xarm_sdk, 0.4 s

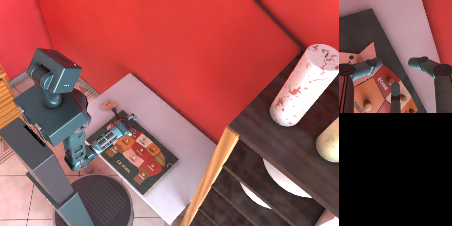R 407 40 75, 64 3 -77, 44 -84 33, 56, tips 0 -37 152, 31 18 152, -32 18 152. Base. Camera -202 -645 1736, 42 30 -86, 68 -73 8
arm.set_servo_cartesian([407.1, 40.3, 75.1, 156.7, -33.0, 40.9])
arm.set_gripper_position(324)
arm.move_thumb(0.0, -36.8, 152.5)
arm.move_index(31.0, 17.9, 152.4)
arm.move_middle(-32.0, 18.5, 152.3)
base.move(0.0, 0.0, 0.0)

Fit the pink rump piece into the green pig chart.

arm.set_servo_cartesian([462.8, 94.8, 75.2, 156.6, -33.4, 23.8])
arm.set_gripper_position(329)
arm.move_thumb(0.0, -36.2, 152.3)
arm.move_index(31.3, 18.2, 152.6)
arm.move_middle(-31.8, 18.3, 152.1)
base.move(-0.2, 0.0, 0.0)
